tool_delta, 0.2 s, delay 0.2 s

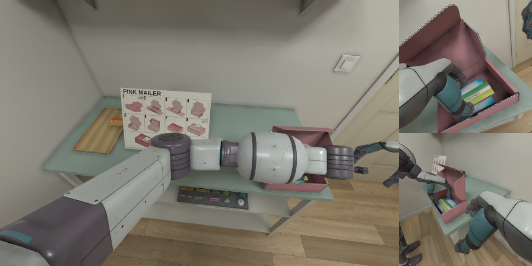R 646 555 327, -49 82 -31, -54 0 84, 91, tips 21 2 154, 30 114 155, 5 114 155. L 389 600 366, 1 100 0, -6 1 -100, 59, tips 21 -18 153, 30 -97 154, 6 -97 155. Base. Head 6 47. Camera 1483, 0 73 68, 100 0 0

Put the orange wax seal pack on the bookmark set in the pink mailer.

R500500500500500500499t500500500i500499500m500500500 L500502484500500500501t500500500i500500500m500500500 B500500500
